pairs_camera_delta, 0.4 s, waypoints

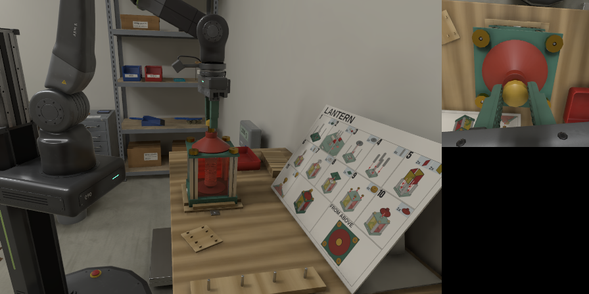R -25 -67 753, -3 95 33, -33 -32 89, 29. Base. Camera 406, 3 -95 -32

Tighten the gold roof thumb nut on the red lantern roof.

position x=+1 y=+0 z=+0 rotation rx=-0.2 ry=+5.7 rz=+2.0 grip=+15 | base forward=+0 left=+0 turn_left=+0.0
